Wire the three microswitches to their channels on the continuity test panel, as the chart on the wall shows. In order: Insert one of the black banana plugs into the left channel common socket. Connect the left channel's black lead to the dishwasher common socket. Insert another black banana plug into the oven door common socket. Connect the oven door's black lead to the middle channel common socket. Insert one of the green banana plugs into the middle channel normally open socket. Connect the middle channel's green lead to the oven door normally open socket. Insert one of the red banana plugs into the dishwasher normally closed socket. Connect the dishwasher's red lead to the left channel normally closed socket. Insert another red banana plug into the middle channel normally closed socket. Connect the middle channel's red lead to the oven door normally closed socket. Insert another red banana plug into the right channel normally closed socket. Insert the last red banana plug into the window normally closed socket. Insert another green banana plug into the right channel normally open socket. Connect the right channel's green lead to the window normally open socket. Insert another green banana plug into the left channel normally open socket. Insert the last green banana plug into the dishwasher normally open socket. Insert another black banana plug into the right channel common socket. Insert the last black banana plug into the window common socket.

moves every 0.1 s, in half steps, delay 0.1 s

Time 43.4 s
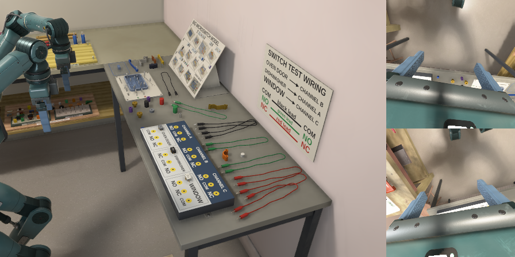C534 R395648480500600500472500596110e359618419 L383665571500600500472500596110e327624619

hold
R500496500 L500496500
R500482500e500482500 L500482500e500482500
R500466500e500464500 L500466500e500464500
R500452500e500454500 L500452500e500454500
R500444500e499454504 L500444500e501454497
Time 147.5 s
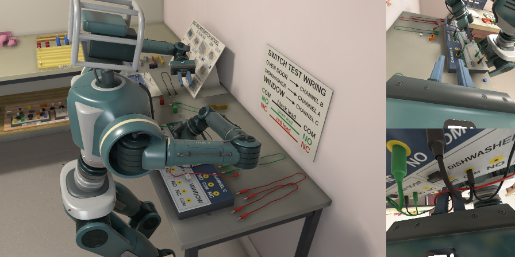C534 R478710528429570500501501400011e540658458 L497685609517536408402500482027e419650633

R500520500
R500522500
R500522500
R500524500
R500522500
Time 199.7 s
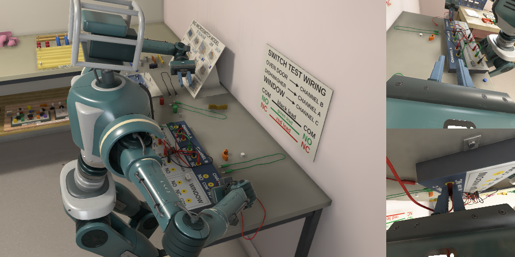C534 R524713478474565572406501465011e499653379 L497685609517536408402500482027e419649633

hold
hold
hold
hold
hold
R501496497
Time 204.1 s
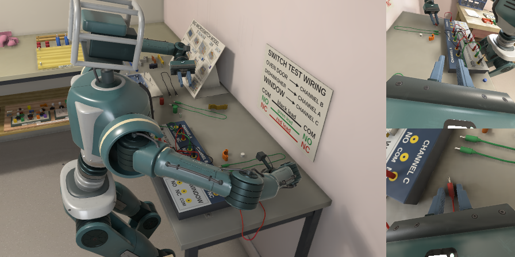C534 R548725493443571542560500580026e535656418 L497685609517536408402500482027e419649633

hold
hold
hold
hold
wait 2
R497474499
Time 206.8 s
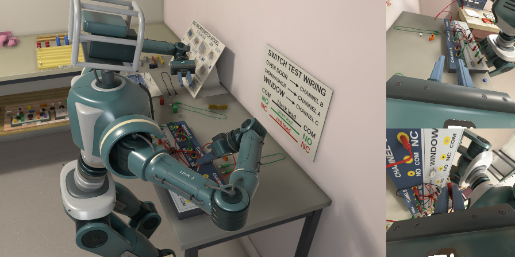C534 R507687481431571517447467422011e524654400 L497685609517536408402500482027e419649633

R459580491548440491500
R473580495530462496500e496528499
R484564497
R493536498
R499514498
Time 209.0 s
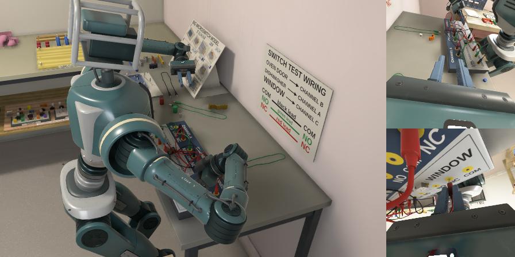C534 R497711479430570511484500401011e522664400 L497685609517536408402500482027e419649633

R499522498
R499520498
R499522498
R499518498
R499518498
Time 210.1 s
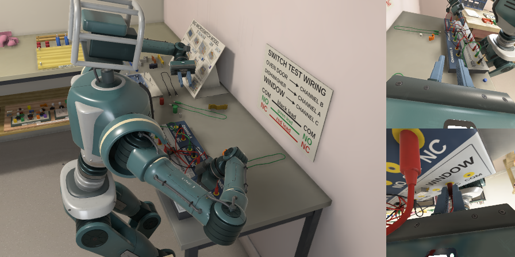C534 R497713479429570512484500401011e522665400 L497685609517536408402500482027e419649633

hold
R500498500500500500516
hold
hold
hold
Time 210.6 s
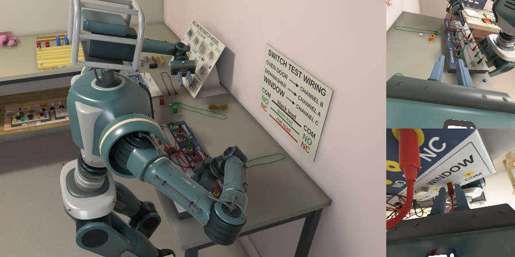C534 R497713479430570512484500401027e522665400 L497685609517536408402500482027e419649633

hold
hold
R510488499
R527468497
R544448504494506500500
R556432514482514502500e526468525
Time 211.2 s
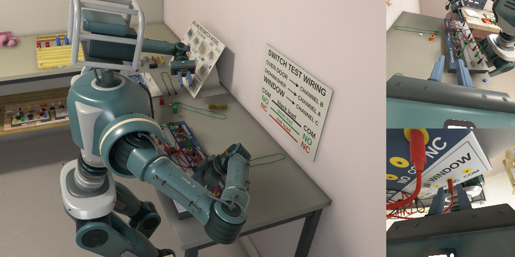C534 R501709479430570512483499401027e522664399 L497685609517536408402500482027e419649633

R563434527463526505500
R560450538445540507500
R553470543434550506500
R548482545429554504500
R545490543427556503500
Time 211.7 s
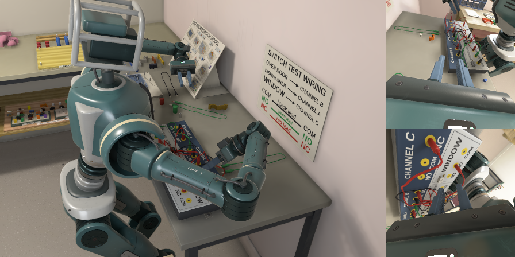C534 R516696487429571504455460420027e531657411 L497685609517536408402500482027e419649633

R543496542425556499500e530470572 Le502500499
R540502541425556497500e528466573
R538504542426556495500
R538508542427558492500
R538512542426558490500
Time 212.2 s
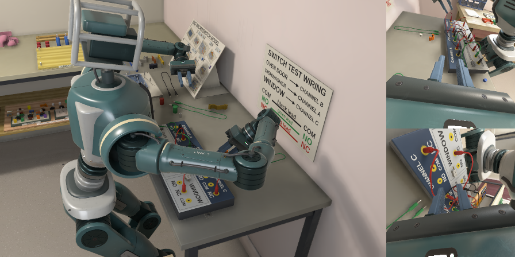C534 R526695498429570492430429490027e539650430 L497685609517536408402500482027e419649633

R538518540428556488500
R536522540426556484500e504480583
R536528542427556481500e500482589
R538536542429556481500
R540546541433554479500
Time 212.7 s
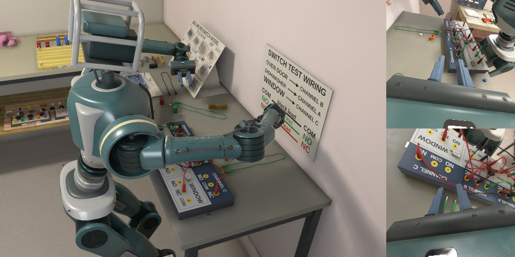C534 R537702510432570480441462571027e541646456 L497685609517536408402500482027e419649633

R540558541435552479500
R535558538448540480500
R527554529470522487500
R518538515489510493500
R508520506
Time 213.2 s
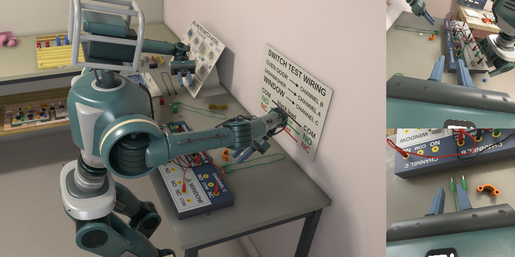C534 R545714518434570473462500593027e536654475 L497685609517536408402500482027e419649633

hold
hold
hold
R492510496500500500491
R481522494500502500500
R473532490500504500500e510500473
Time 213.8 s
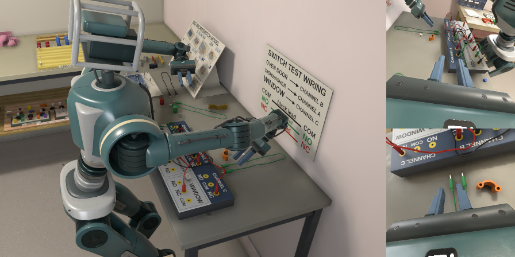C534 R545716518434571474463500593023e536656476 L497685609517536408402500482027e419649633

R473534490e506498476
R480530492e505508483
R486526496e502512493
R495518498
R499514498
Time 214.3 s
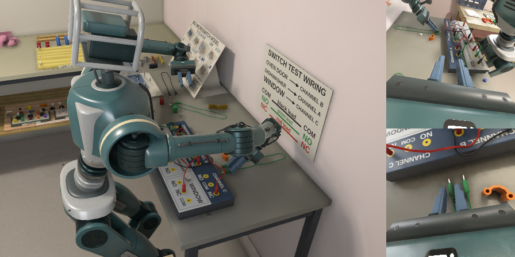C534 R539724516434571475465500594018e537657471 L497685609517536408402500482027e419649633

hold
hold
R500504500500500500483
R500502500
hold
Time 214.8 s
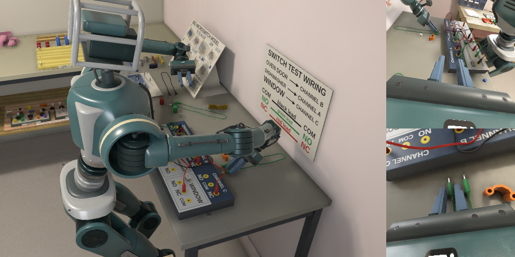C534 R539725517433570475465500594012e537658472 L497685609517536408402500482027e419649633

hold
hold
hold
R499490498
R499476498
R500460500
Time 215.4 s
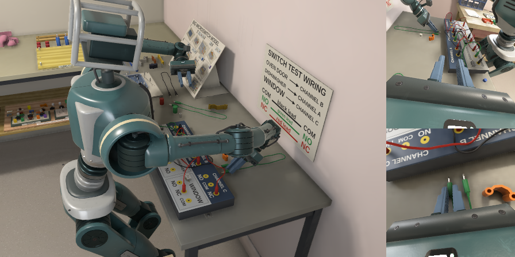C534 R539725516434570475465500594010e537658471 L497685609517536408402500482027e419649633

R501456502
R501468502
hold
hold
hold
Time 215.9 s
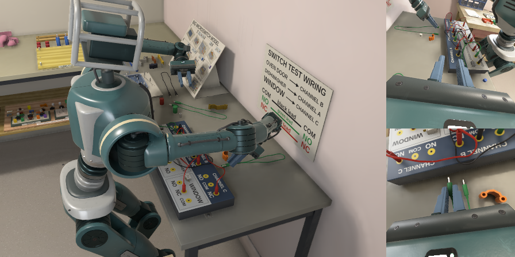C534 R539717516434571475465500594010e538653469 L497685609517536408402500482027e419649633

R504472494
R510444486503500501500e505462479 Le500498500
R525418468517498505500e512452451
R536408451532492512500e510452426
R545408437547488513500
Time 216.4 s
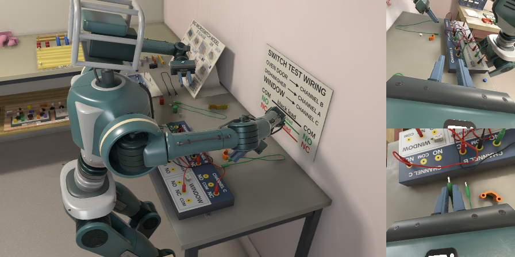C534 R541707513433571477464496593010e539647464 L497685609517536408402500482027e419649633

R546414433553486513500
R547422430560486508500
R547428428565484504500
R546434426568484499500
R544436427569484492500
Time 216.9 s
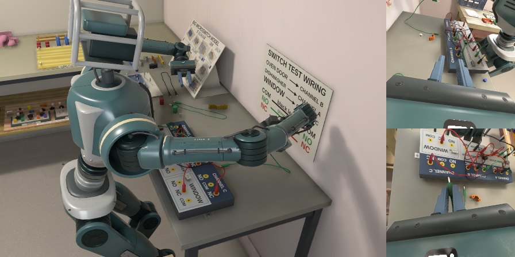C534 R553685496429570505456450574010e540641440 L497685609517536408402500482027e419649633

R541440426571484483500e478494414
R537440425570484475500
R531438425567484468500
R519438427563484463500
R489442434559486456500
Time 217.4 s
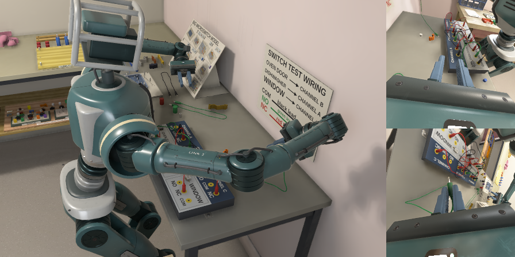C534 R563669477437568538437427526010e534641417 L497685609517536408402500482027e419649633

R458450447553486451500
R426470478547488447500e408514386
R406492510540488445500
R398512536532490446500
R404526551525490446500
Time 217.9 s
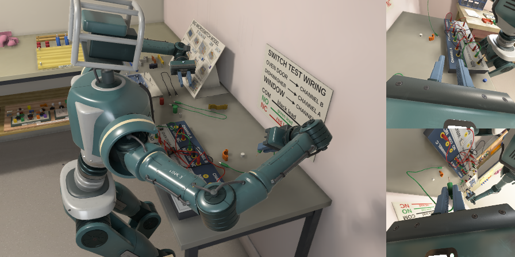C534 R551659467462568563409460489010e514644390 L497685609517536408402500482027e419649633

R410540564518492449500
R418550574511494458500
R426564579504496475500
R436576578499500492500
R447592572497502499500
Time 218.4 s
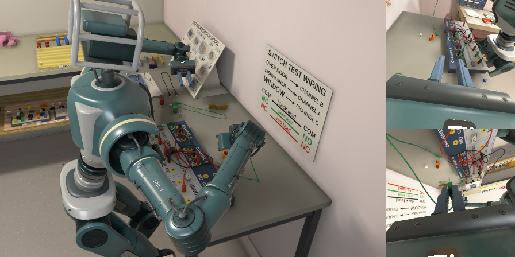C534 R528670483486569571402500480010e500648380 L497685609517536408402500482027e419649633

R456604562496502501500
R464616547496502501500
R472618533e533520522
R481600517e523514517
R487572507
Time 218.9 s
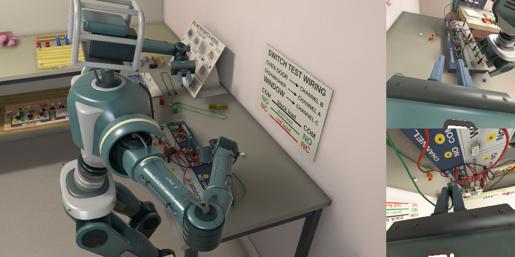C534 R518696498487570570402501481010e509652386 L497685609517536408402500482027e419649633

R494538500
hold
R500502500
hold
R500502500
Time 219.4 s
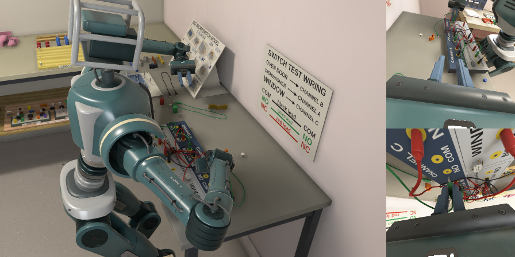C534 R516706499487570570402500481010e511654387 L497685609517536408402500482027e419649633

R502506499
R503512501
R503514501
R500514500
R500512500
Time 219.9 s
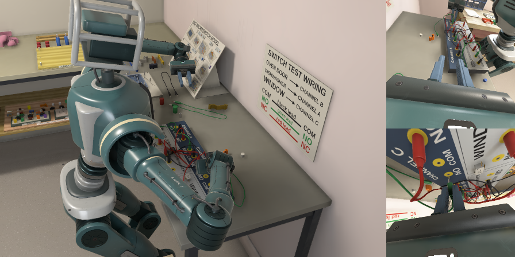C534 R516708499487570570402500482010e511654388 L497685609517536408402500482027e419649633

R500512500
R500510500
R500510500
R500508500
hold
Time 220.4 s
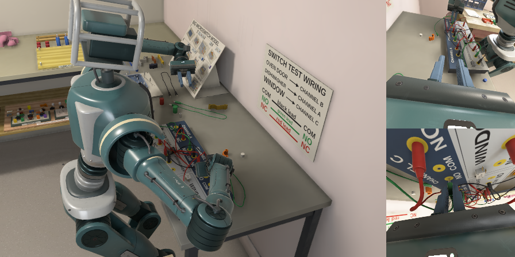C534 R516710499487570570402500482010e512655388 L497685609517536408402500482027e419649633

hold
R500512500
R499520498
R499522498
R499522498
R500524500
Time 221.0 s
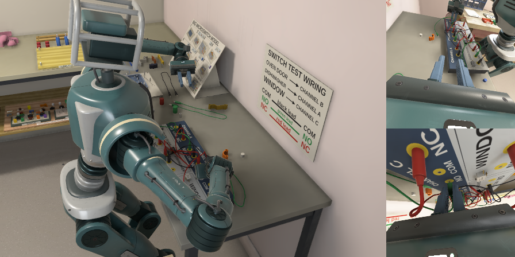C534 R516712499487569571402501482011e511656388 L497685609517536408402500482027e419649633

R500524500
R500520500
hold
R501514497
R501508497
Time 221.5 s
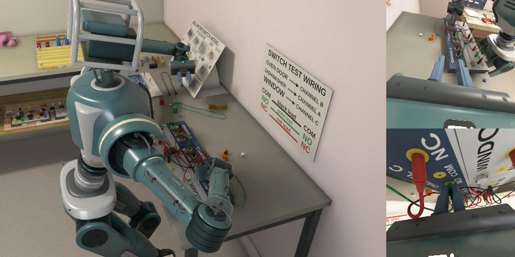C534 R516713499487569571402501481011e511656388 L497685609517536408402500482027e419649633

R500502500
R500500500
R500498500
hold
hold
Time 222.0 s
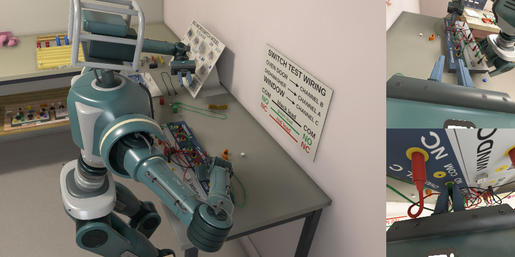C534 R516713499487570570402500482011e512656388 L497685609517536408402500482027e419649633

R502498499500500500516
hold
hold
hold
hold
R499500498
